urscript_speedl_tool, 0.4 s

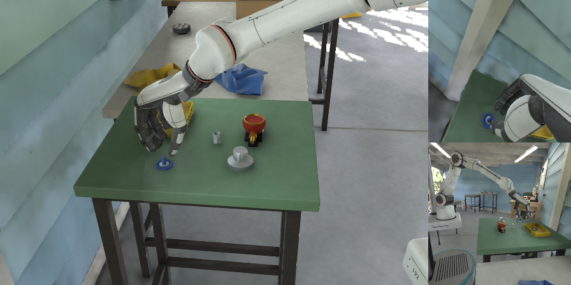R -138 548 845, -5 100 2, -90 -5 44, 24, tips 21 44 176, 30 89 178, 6 89 178, -18 89 172, -39 92 155. Camera 1458, -2 54 84, 100 4 0

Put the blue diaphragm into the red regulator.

speedl(in_tool([-0.002, -0.004, 0.051, 0.00, 0.00, 0.00]), a=5)
rq_move(228)
set_thumb([0.000, 0.009, 0.000])
set_index([0.000, -0.006, 0.000])
set_middle([0.000, -0.005, -0.002])
set_ring([0.000, -0.005, 0.000])
set_little([0.000, -0.005, 0.000])
